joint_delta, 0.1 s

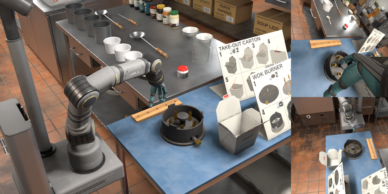R joints -72 -30 -64 116 -23 59 -12, 394 -13 1095, -24 -12 -96, 86 43 -27, 81, tips 12 -10 103, 20 88 105, 5 90 105. Torso joints 576. Base. Camera -234 -1020 1906, 42 72 -55, 85 -53 -5

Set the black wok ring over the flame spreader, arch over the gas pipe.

done
